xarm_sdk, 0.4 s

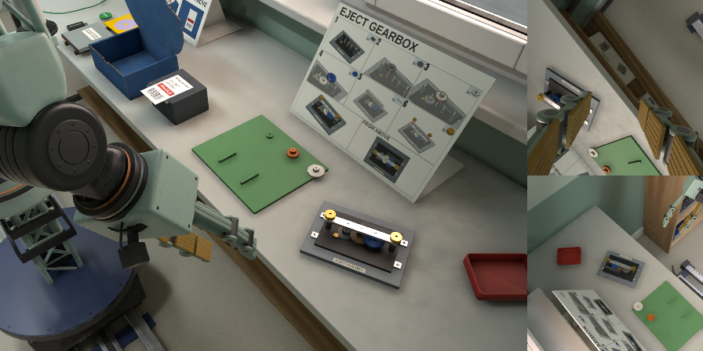R 698 209 174, 9 49 -87, -72 -57 -39, 70. Camera 1051 0 757, -53 44 -72, 64 77 0
arm.set_servo_cartesian([697.8, 208.9, 173.6, -155.6, 17.8, -44.1])
arm.set_gripper_position(340)

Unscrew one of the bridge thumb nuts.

arm.set_servo_cartesian([699.4, 255.6, 173.8, -160.5, 6.1, -26.1])
arm.set_gripper_position(218)
